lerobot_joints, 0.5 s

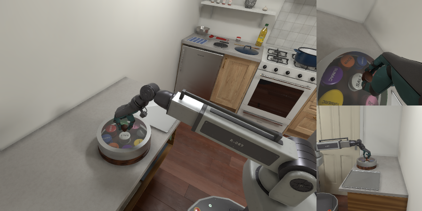R joints 19 98 94 16 -64 -26, 698 -159 977, 0 0 -100, 100 9 0, 25, tips 15 24 122, 24 64 123, 6 64 123, -8 29 64, -17 31 56. Torso joints 600. Camera 508 419 1565, 5 -80 -60, -99 -13 9
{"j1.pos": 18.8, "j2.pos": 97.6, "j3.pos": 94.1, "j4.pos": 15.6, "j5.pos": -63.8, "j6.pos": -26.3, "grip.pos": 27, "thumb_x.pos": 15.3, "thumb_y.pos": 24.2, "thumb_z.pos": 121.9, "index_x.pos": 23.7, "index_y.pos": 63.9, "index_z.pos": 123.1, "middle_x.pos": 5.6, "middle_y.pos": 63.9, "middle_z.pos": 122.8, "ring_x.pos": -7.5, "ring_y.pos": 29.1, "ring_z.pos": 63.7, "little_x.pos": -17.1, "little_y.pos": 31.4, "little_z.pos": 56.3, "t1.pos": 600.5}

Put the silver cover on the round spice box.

{"j1.pos": 18.7, "j2.pos": 95.3, "j3.pos": 91.7, "j4.pos": 15.9, "j5.pos": -61.6, "j6.pos": -27.0, "grip.pos": 10, "thumb_x.pos": 16.9, "thumb_y.pos": 41.7, "thumb_z.pos": 116.9, "index_x.pos": 22.3, "index_y.pos": 55.2, "index_z.pos": 121.0, "middle_x.pos": 5.6, "middle_y.pos": 56.8, "middle_z.pos": 119.8, "ring_x.pos": -7.7, "ring_y.pos": 29.3, "ring_z.pos": 62.7, "little_x.pos": -16.7, "little_y.pos": 31.4, "little_z.pos": 56.9, "t1.pos": 600.6}
